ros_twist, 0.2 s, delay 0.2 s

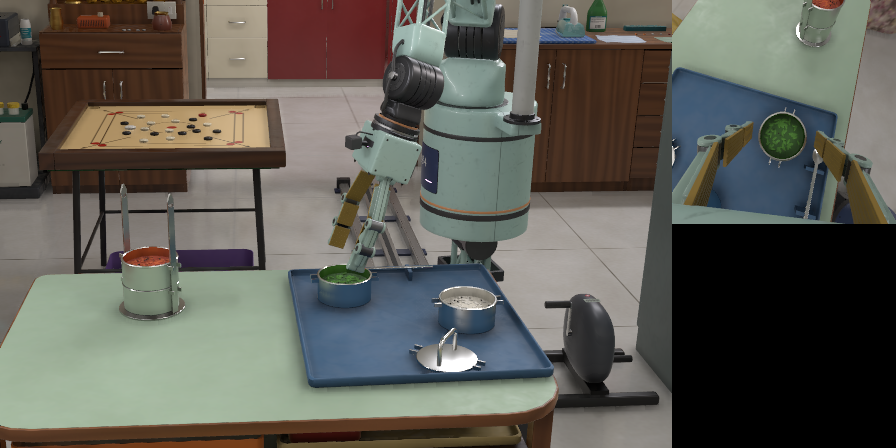R 530 652 107, 35 1 -94, 2 -100 0, 118. Base. Camera 996 2350 785, -24 -91 -34, -97 25 1

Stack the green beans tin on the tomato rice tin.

twist: {linear: {x: -0.005, y: 0.001, z: 0.000}, angular: {x: 0.01, y: -0.02, z: 0.01}}
gripper: {position: 0.118}
cmd_vel: {linear: {x: 0.000, y: 0.000}, angular: {z: 0.00}}
